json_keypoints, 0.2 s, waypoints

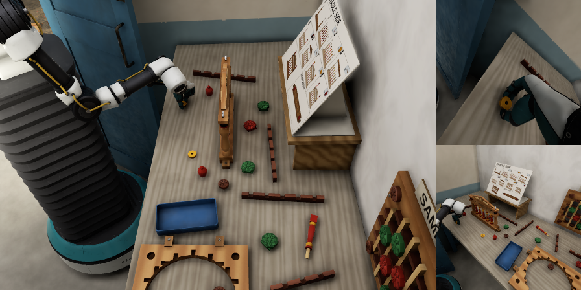R 474 -196 19, 0 0 -100, 63 78 0, 26, tips 14 26 124, 24 67 125, 6 67 125, -10 42 58, -22 41 53. Base. Camera 13 -1303 1024, 33 60 -73, 84 -54 -6
{"arm": {"points": [473.7, -195.8, 139.2, 459.2, -213.7, 19.2, 488.2, -177.9, 19.2], "thumb": [14.3, 25.8, 124.2], "index": [23.8, 66.9, 125.3], "middle": [6.1, 67.0, 124.7], "ring": [-10.3, 42.3, 58.1], "little": [-21.7, 40.7, 52.8]}, "base": [0.0, 0.0, 0.000]}

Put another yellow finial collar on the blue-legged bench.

{"arm": {"points": [474.0, -195.8, 134.7, 464.1, -207.8, 14.7, 483.6, -183.7, 14.7], "thumb": [15.2, 31.2, 123.2], "index": [23.2, 63.1, 124.5], "middle": [6.6, 65.0, 123.6], "ring": [-10.3, 42.3, 59.1], "little": [-20.7, 40.7, 53.8]}}
